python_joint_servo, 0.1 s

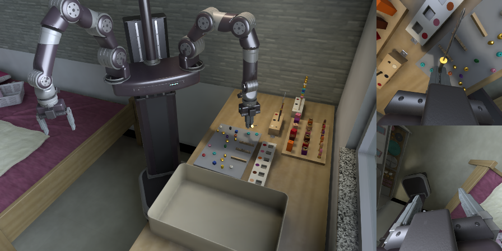R joints 46 13 31 100 0 36 -46, 309 -446 300, 0 0 -100, 0 -100 0, 94. L joints 44 36 43 97 -42 -1 -7, 297 415 112, 6 5 -100, -7 -100 -5, 6. Torso joints 814. Base. Camera 1321 -139 951, -79 18 -59, 26 97 -4
right.servo_j([0.804, 0.229, 0.534, 1.751, 0.000, 0.629, -0.804])
right.gripper.move(0.094)
left.servo_j([0.773, 0.627, 0.749, 1.696, -0.728, -0.016, -0.120])
left.gripper.move(0.006)
torso.move(0.814)
base.move(0.000, 0.000, 0.000)

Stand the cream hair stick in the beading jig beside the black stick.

right.servo_j([0.804, 0.228, 0.534, 1.752, 0.000, 0.628, -0.804])
left.servo_j([0.888, 0.577, 0.794, 1.717, -0.720, -0.145, -0.108])
left.gripper.move(0.000)
